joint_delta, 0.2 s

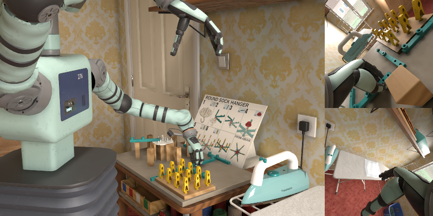R joints 121 69 -78 107 -119 103 -147, 453 -147 538, 0 0 -100, 100 0 0, 81, tips 13 -10 103, 18 89 104, 3 90 105. L joints 1 58 -8 79 112 -66 -47, 382 465 34, 0 0 -100, -69 72 0, 11, tips 13 -26 105, 18 -50 106, 3 -50 106. Torso joints 335. Base. Camera 534 -905 567, -20 96 -20, 98 20 -3

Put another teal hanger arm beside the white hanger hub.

L495508503513500503513489t502481493i499509496m500506498
